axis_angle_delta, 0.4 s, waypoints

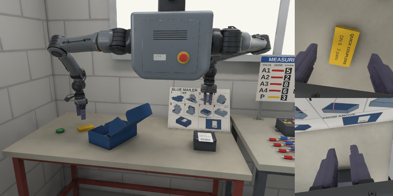R 442 -221 202, 1 0 -100, 6 -100 0, 23. L 301 609 108, 0 0 -100, 73 68 0, 85. Base. Camera -985 -66 599, 95 17 -26, 17 -99 0

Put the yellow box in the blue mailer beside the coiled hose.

right position: 0.0 0.0 0.0
left position: 1.8 -1.8 -7.3; rotation: 0.01 0.00 -1.00 2.2
base: 0.0 0.0 0.0
